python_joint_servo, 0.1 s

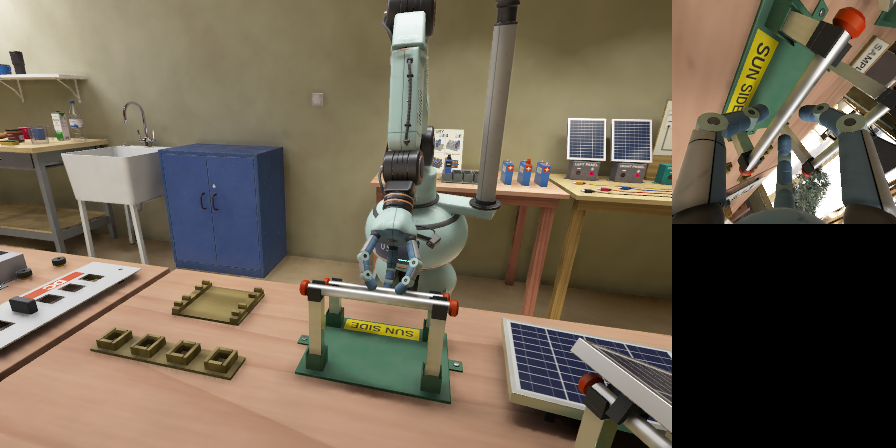R joints -19 21 132 9 -22 -11, 465 166 100, 62 19 -76, 72 26 65, 40, tips 0 -29 146, 23 15 146, -23 14 146. Torso joints 254. Base. Camera 1002 410 416, -79 -52 -32, -56 83 1
arm.servo_j([-0.335, 0.358, 2.312, 0.153, -0.385, -0.190])
arm.gripper.move(0.040)
arm.move_thumb(0.000, -0.029, 0.146)
arm.move_index(0.023, 0.015, 0.146)
arm.move_middle(-0.023, 0.014, 0.146)
torso.move(0.254)
base.move(0.000, 0.000, 0.000)

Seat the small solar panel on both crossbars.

arm.servo_j([-0.336, 0.344, 2.323, 0.155, -0.382, -0.192])
arm.gripper.move(0.041)
arm.move_thumb(0.000, -0.029, 0.147)
arm.move_index(0.025, 0.015, 0.146)
arm.move_middle(-0.024, 0.014, 0.146)
